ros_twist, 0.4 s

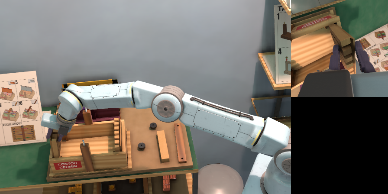R 839 183 177, 37 26 -89, 76 46 46, 30. Base. Camera 40 873 1218, 39 -64 -66, -88 -46 -7

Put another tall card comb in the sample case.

twist: {linear: {x: 0.006, y: 0.003, z: -0.047}, angular: {x: 0.00, y: 0.00, z: 0.00}}
gripper: {position: 0.023}
cmd_vel: {linear: {x: 0.000, y: 0.000}, angular: {z: 0.000}}
